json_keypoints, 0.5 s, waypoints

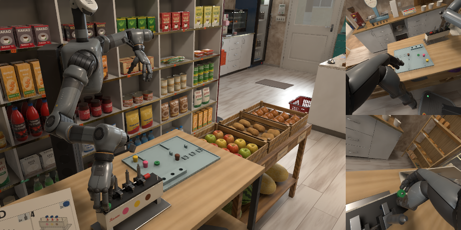R 169 -779 999, 0 0 -100, -28 -96 0, 25, tips 18 28 124, 25 69 125, 6 70 125, -14 42 57. L 319 -34 1220, -37 -12 -92, -69 69 19, 96, tips 17 13 122, 29 -106 123, 6 -107 125, -18 -107 121. Base. Camera 261 -1512 1616, 16 90 -40, 99 -17 0
{"right": {"points": [168.6, -779.4, 1118.5, 175.1, -757.6, 998.5, 162.5, -801.0, 998.5], "thumb": [18.3, 27.8, 123.5], "index": [25.5, 68.6, 124.5], "middle": [5.6, 70.4, 124.6], "ring": [-13.5, 42.3, 56.6]}, "left": {"points": [362.7, -20.6, 1331.0, 278.5, 5.8, 1231.1, 359.1, -74.8, 1209.3], "thumb": [16.9, 12.6, 122.0], "index": [29.1, -106.0, 123.5], "middle": [5.6, -106.9, 124.6], "ring": [-18.0, -107.0, 121.0]}, "base": [0.0, 0.0, 0.000]}

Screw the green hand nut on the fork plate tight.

{"right": {"points": [168.7, -778.9, 1117.3, 151.5, -763.5, 997.4, 184.9, -793.5, 997.2], "thumb": [17.5, 27.3, 122.6], "index": [25.2, 66.9, 124.2], "middle": [5.6, 69.4, 124.6], "ring": [-13.3, 41.5, 57.3]}, "left": {"points": [364.0, -21.4, 1330.9, 279.8, 5.0, 1230.9, 360.4, -75.5, 1209.1]}, "base": [0.2, 0.0, 0.001]}
